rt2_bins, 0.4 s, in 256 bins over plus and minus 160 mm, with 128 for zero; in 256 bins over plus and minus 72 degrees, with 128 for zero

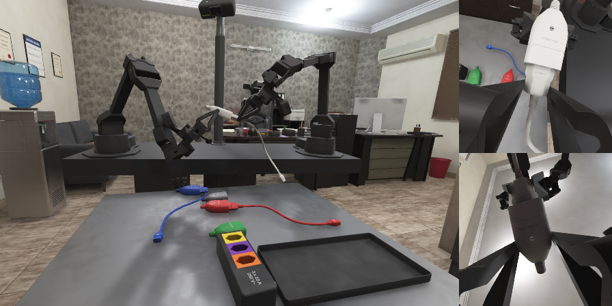R 310 -51 293, 3 67 74, -100 2 2, 42. L 312 31 272, -3 -63 -78, -100 4 1, 31. Camera 994 -90 296, -97 13 -20, 12 99 3

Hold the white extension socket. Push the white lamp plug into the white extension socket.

0 128 131 128 128 128 128 130 128 127 130 128 128 128 175
